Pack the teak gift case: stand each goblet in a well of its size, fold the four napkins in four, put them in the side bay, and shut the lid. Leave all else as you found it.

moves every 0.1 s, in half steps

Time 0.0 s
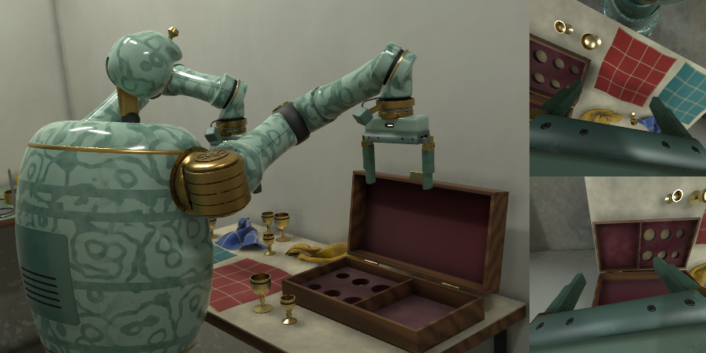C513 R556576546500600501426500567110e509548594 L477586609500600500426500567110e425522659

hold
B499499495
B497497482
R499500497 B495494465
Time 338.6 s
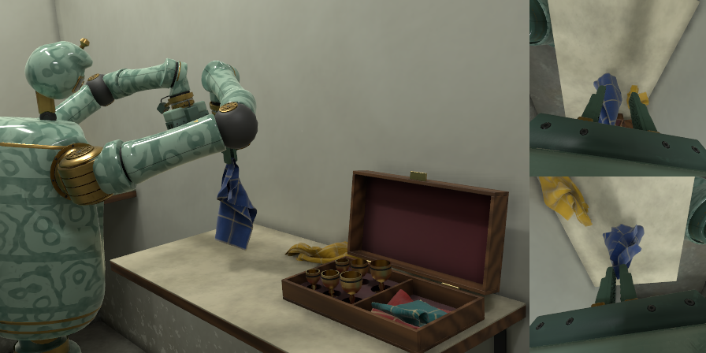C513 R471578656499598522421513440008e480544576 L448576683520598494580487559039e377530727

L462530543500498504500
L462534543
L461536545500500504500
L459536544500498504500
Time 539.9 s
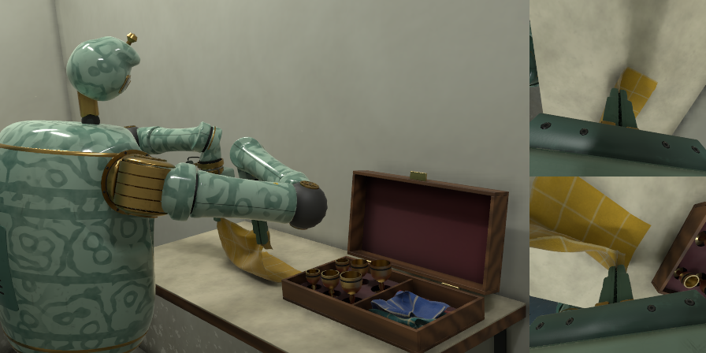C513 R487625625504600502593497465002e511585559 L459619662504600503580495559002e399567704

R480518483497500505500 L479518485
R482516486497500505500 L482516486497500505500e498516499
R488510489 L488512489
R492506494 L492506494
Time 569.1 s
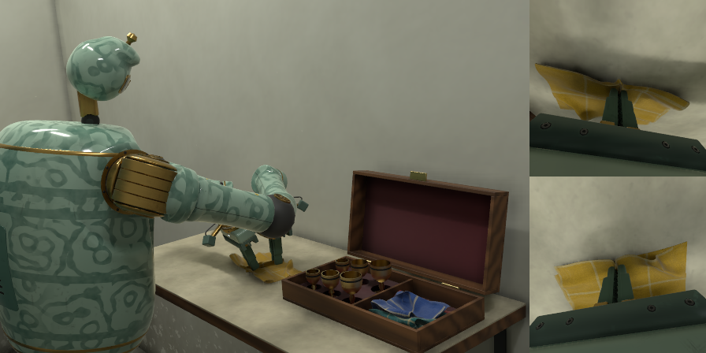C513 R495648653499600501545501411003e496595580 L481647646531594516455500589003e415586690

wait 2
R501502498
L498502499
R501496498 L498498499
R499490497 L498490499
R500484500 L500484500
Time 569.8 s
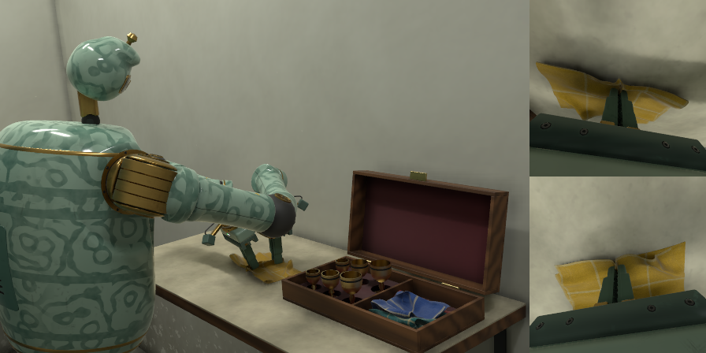C513 R495647653499600501545501411003e496594580 L481646646531594516455500589003e415586690

R500480500 L500480500
R498480499 L500478500
R499480497 L498480499
R500480500 L498480499
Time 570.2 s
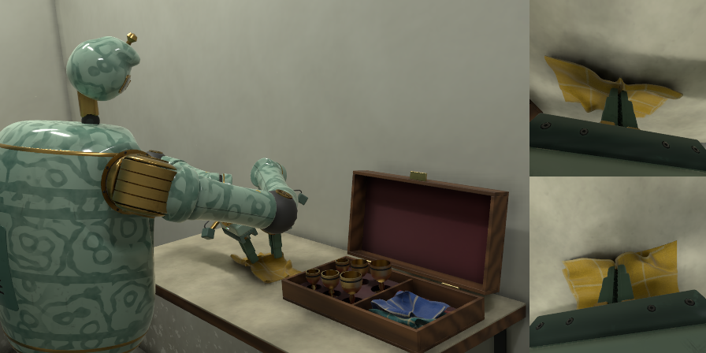C513 R495643653499600501545501411003e497592580 L481642646531594516455500589003e416584691

R500478500 L500478500
R498480499 L498480499
R498480499 L498480499
R500482500 L500482500
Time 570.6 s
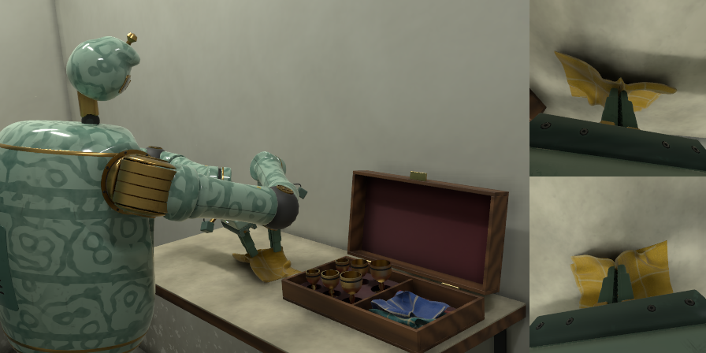C513 R495639653499600501545501411003e498590580 L481638646531594516455500589003e416581691

R500484500 L500484500
R498488499 L498488499
R498492499 L498492499
hold
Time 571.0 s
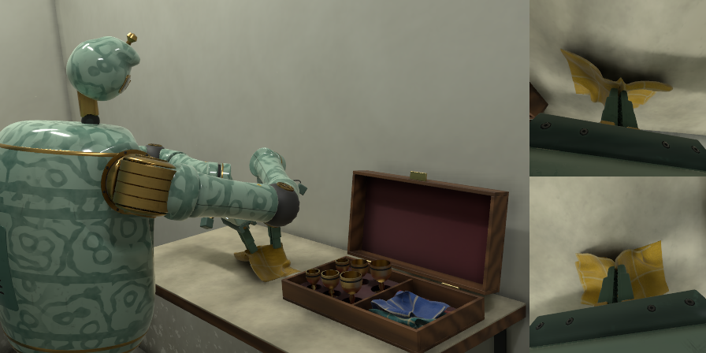C513 R495637653499600501545501411003e499589580 L481636646531594516455500589003e416579692

hold
hold
R500494500 L501494498
R498488499 L499486497
R498476499 L498476499
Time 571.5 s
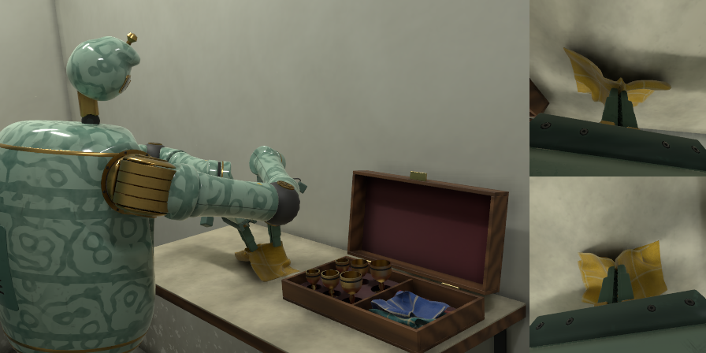C513 R495635653499600501545501411003e499588581 L481634646531594516455500589003e417578692

R498468499 L500468500
R498460499 L500460500
R499456497 L500454500
R499452497 L500452500
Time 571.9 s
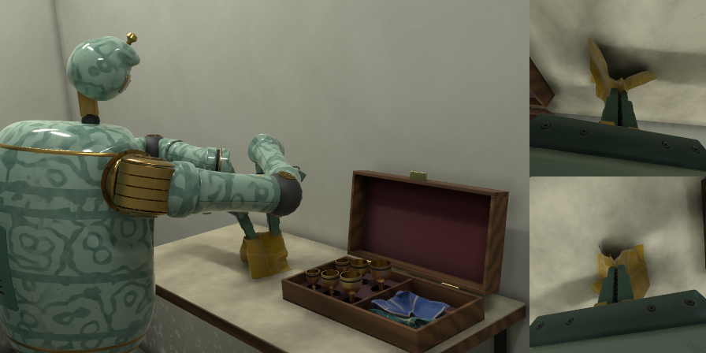C513 R495627653499600501545501411003e500583581 L481625646531594516455500589003e417573692

R500452500500502500500 L500454500
R501456498500506500500 L500456500500506500500
R503458495500512500500 L500458500500512500500
R506460492500518500500 L502460501499520502500
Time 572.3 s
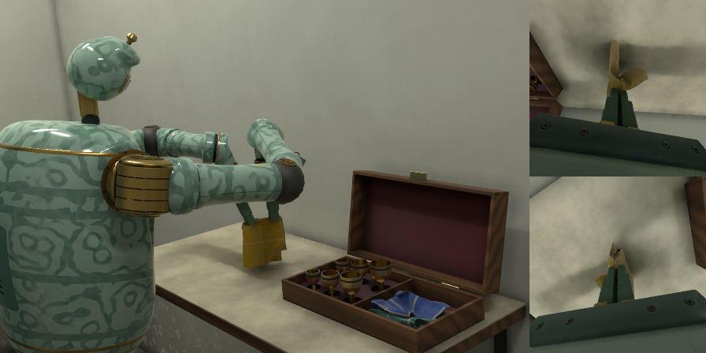C513 R496617652500600501540501408003e502576581 L481616646532594514460500592003e417566693

R507464490500524500500 L503462504500524500500
R508466488500528500500 L504464505500528500500
R508466488500530500500 L504466502500528500500
R509468487503528499500 L506470501500528500500
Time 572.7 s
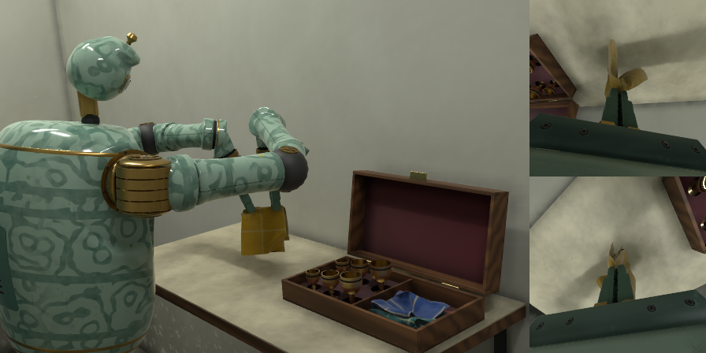C513 R498610650500600501520501402003e504570579 L482609647534594507480500598003e414564695

R510474485503528499500 L508476502501528498500
R509480487503528499500 L508482502504528497500
R506482488504526497500 L508484502504526497500
R507484486505526496500 L508486502504526497500
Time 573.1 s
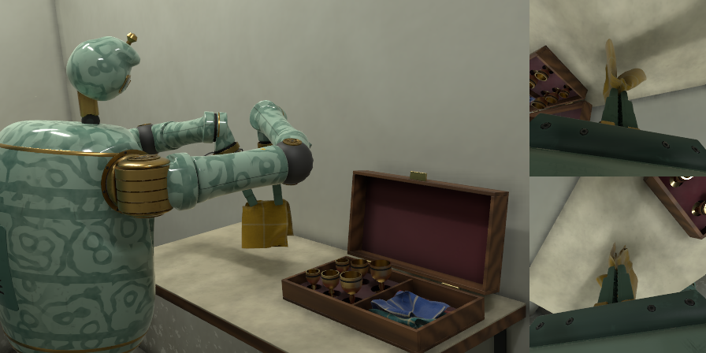C513 R499606647502600503500503400003e507565575 L484605648536593502500498600003e413565696

R510484485506528496500 L509486500505526496500e497516501
R509484487505528498500 L509486500505528496500
R507486486504528497500 L511486501505528496500
R507486486504528497500 L511486501505528496500
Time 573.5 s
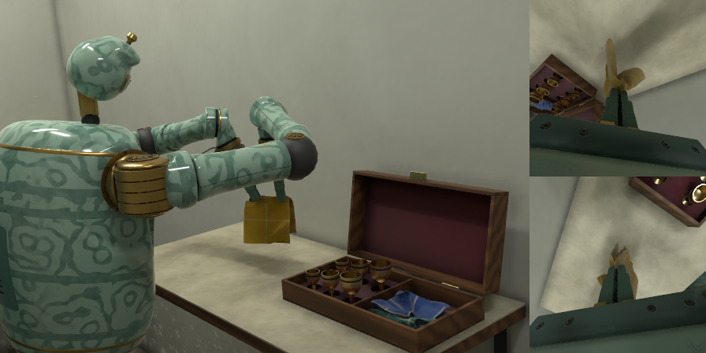C513 R501604645505600505482506402003e509562571 L486603648539592498518495598003e412568696

R510486485504528497500 L512488499504528497500
R510486485505526496500 L513488500504528497500
R509486487506526496500 L513488500506526496500
R506486488506526496500 L514488498506526496500
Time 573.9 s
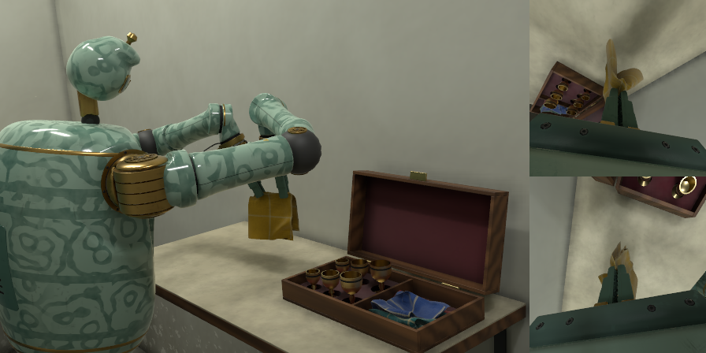C513 R504600641509599508461511409003e511559567 L490600648540591492539491591003e413569696

R507486486508528497500 L514486498508526497500
R509488487508528497500 L516486499508526497500
R509490487508526497500 L516486499509526496500
R509488487508526497500 L516488499509526496500
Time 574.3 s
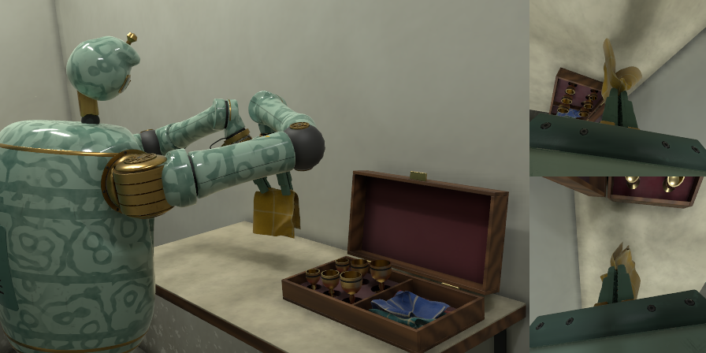C513 R506598639513599511443517419003e512556563 L493597648540591490556484581003e415570694

R509488487508526497500 L517488497508526497500
R509488487508526497500 L519488498508526497500
R508490488508524497500 L519488498509526496500
R507490490508524497500e504498488 L516490499506524496500
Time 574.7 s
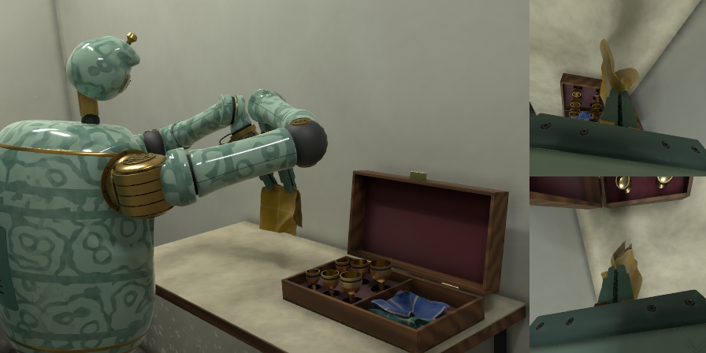C513 R508596636517597514430522433003e513553559 L497595648540591487571478567003e418570692

R505492491506520496500 L513490497506520496500
R504494493505514498500 L510492498504514497500
R502496496503508499500 L505494498503508499500
R499496497
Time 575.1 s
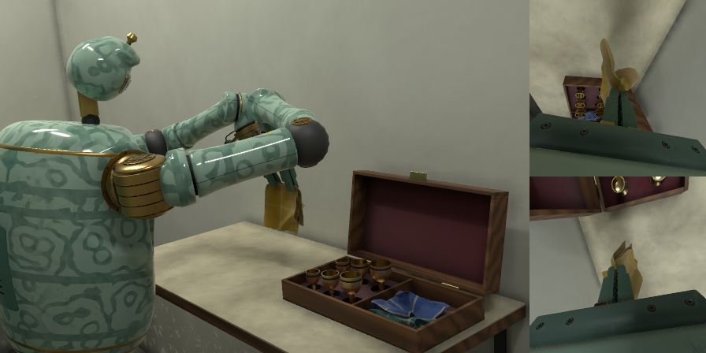C513 R509595635520597515424525440003e514553557 L499594647540591486576476560003e420570690

R498498499500502500500 L500498500
hold
hold
hold
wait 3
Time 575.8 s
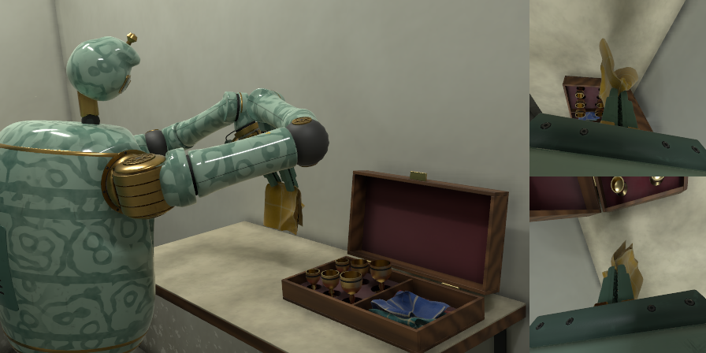C513 R508595635520597515424525441003e514553557 L500594648540591486576476560003e420569690

L498498499500502500500
B499497500
B498491500
B496484500
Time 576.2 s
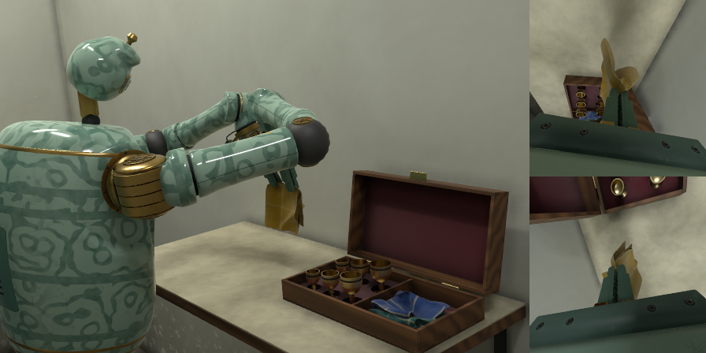C513 R509595633520597515424525440003e514553556 L500594646540591485577476560003e420570689

B494477500
B492470500
B491465500
B489460500
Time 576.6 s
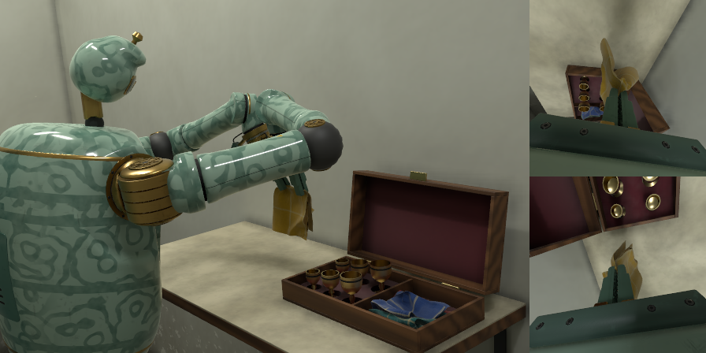C513 R514595620520597515424525441003e519553545 L505594633540591485577476560003e425570677

B488455500
B487450500
B487448499
B486446499
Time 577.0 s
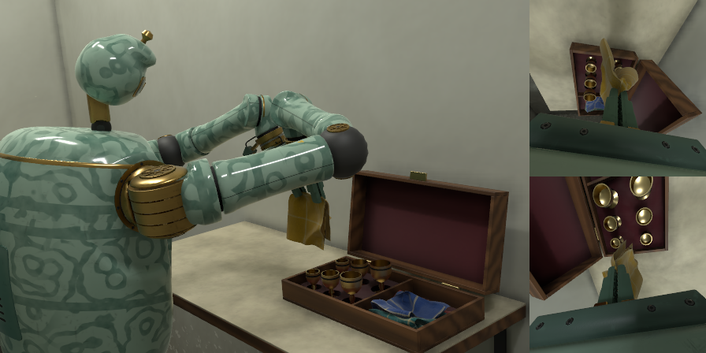C513 R523595600520597515423525441003e527553525 L514594612540591485577476559003e433570658

B485444500
B485443500
B485444500
B486446499
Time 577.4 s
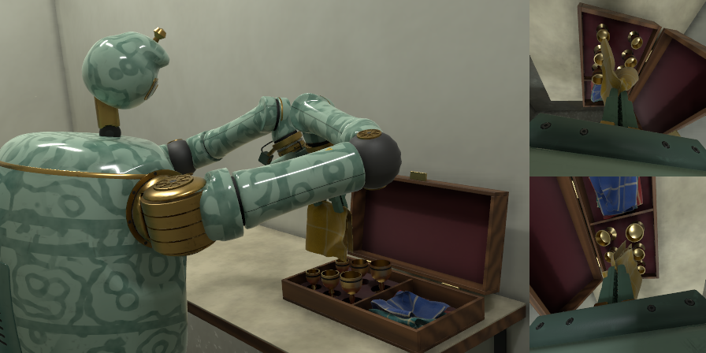C513 R531595579520597515423525441003e536553502 L522594592540591485577476559003e443570635

B487449499
B487451500
B488455500
B490459500
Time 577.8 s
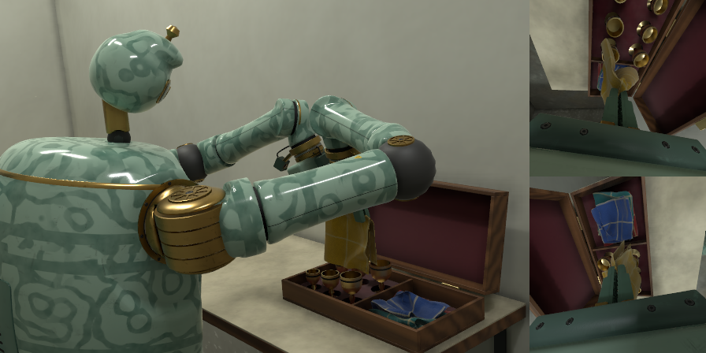C513 R540595557520597515423525441003e545553482 L531594569539591485577476559003e451570615

B491465500
B492471500
B494478500
B496484500
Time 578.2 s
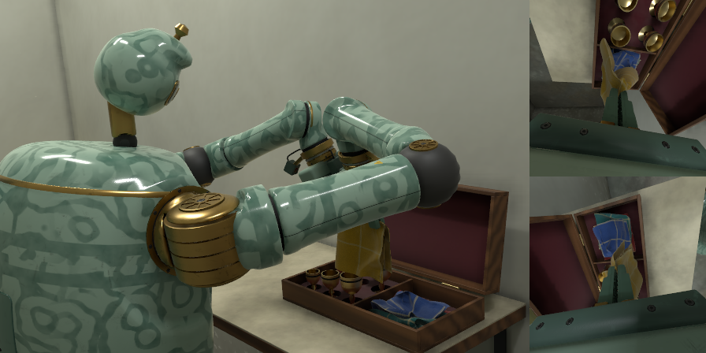C513 R544595547520597515423525441003e550553469 L535594559539591486577476559003e456570602

B498491500
L499500502
hold
hold
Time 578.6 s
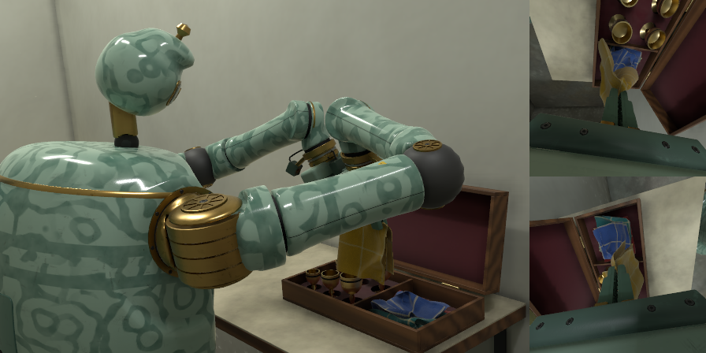C513 R545595545520597515423525441003e551553467 L536594558540591485577476559003e457570600

hold
hold
hold
hold
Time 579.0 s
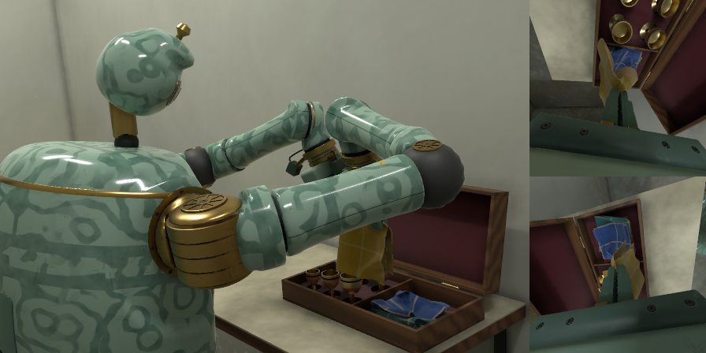C513 R545595545520597515423525441003e550553467 L536594557539591485577476559003e457570600

hold
hold
hold
hold
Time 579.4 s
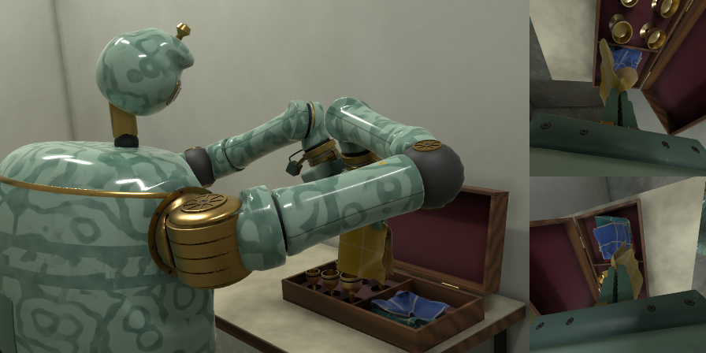C513 R545595545520597515423525441003e551553467 L536594557539591485577476559003e457570600

hold
hold
B501497500
B505489500
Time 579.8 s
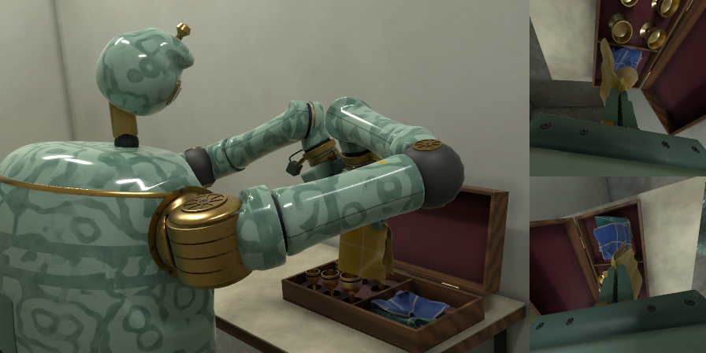C513 R545595545520597515423525441003e551553467 L537594557540591485577476559003e457570600

B509478500
B514468499
B517461499
B518459499
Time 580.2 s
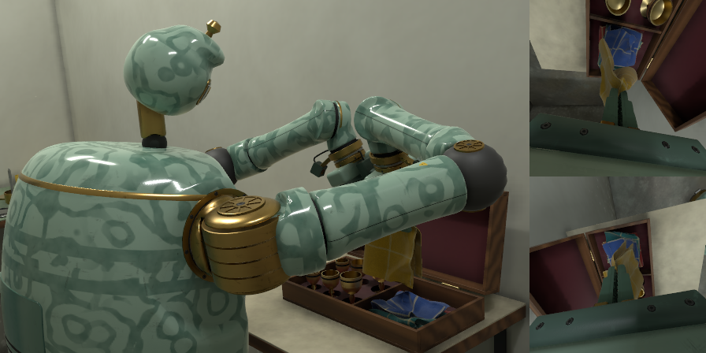C513 R560595536520597515423525441003e562553460 L551594549539591485577476559003e469570593

B517460500
B515466500
B511474500
B506485499
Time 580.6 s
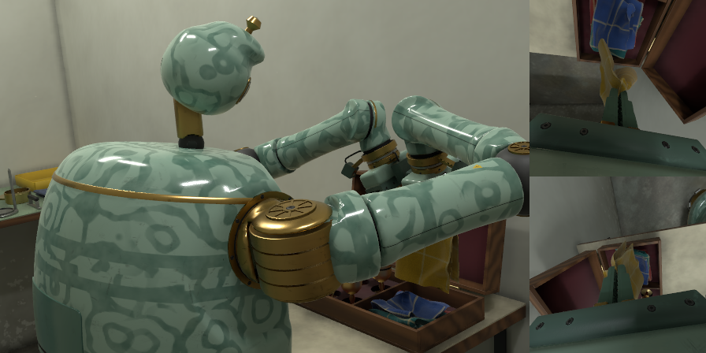C513 R573595529520597515423525441003e576553452 L564594541539591485577476559003e483570585

hold
hold
hold
hold
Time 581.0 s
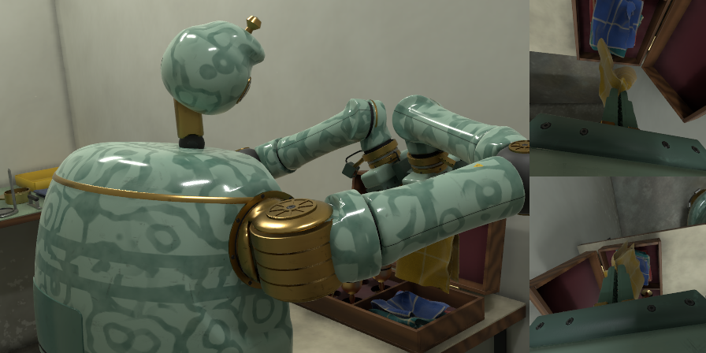C513 R572595529520597515423525441003e577553451 L564594541539591485577476559003e484570584

hold
hold
hold
hold
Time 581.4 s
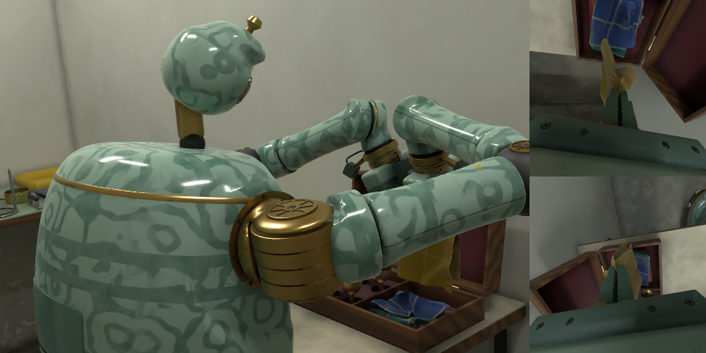C513 R572595529520597515423525441003e577553451 L564594541539591485577476559003e484570584

hold
hold
hold
hold
